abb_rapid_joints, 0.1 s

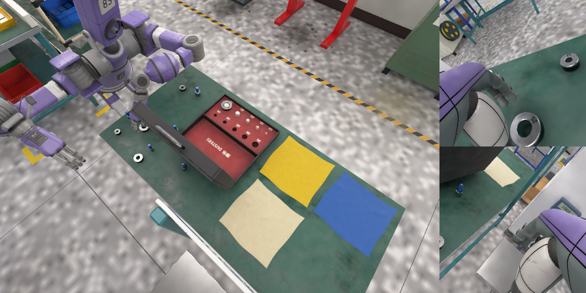R joints 141 86 -61 102 -84 96 -172, 440 -420 243, 0 0 -100, 98 18 0, 96, tips 15 -12 123, 21 106 124, 4 106 125, -13 107 122. L joints 132 17 -90 121 70 -61 47, 388 -130 47, 0 0 -100, -43 90 0, 70, tips 14 -4 124, 24 -89 126, 7 -89 125, -10 -40 66. Torso joints 265. Base. Camera 1053 -302 919, -30 33 -89, 75 66 -1
T_ROB_R: MoveAbsJ [140.9,86.1,-60.6,102.1,-83.9,95.9,-171.7], vmax, fine, tool0;
T_ROB_R: g_MoveTo 96.0;
T_ROB_R: Set_thumb [14.9,-12.1,123.0];
T_ROB_R: Set_index [21.1,105.7,124.2];
T_ROB_R: Set_middle [3.9,106.3,125.3];
T_ROB_R: Set_ring [-12.5,106.7,121.6];
T_ROB_L: MoveAbsJ [132.5,17.1,-89.8,121.4,70.2,-61.3,46.5], vmax, fine, tool0;
T_ROB_L: g_MoveTo 70.2;
T_ROB_L: Set_thumb [14.5,-3.8,124.4];
T_ROB_L: Set_index [23.6,-88.9,125.6];
T_ROB_L: Set_middle [6.6,-89.2,125.5];
T_ROB_L: Set_ring [-10.0,-39.9,66.0];
Set_torso [265.0];
Set_base [0.0,0.0,0.0];

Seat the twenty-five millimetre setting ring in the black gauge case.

T_ROB_R: Set_thumb [14.9,-12.0,123.1];
T_ROB_L: MoveAbsJ [130.1,17.1,-91.6,121.7,66.5,-60.5,47.4], vmax, fine, tool0;
T_ROB_L: g_MoveTo 70.9;
T_ROB_L: Set_thumb [14.5,-3.4,124.4];
T_ROB_L: Set_middle [6.7,-89.3,125.5];
T_ROB_L: Set_ring [-10.0,-39.8,65.5];
Set_base [-0.2,0.0,0.0];
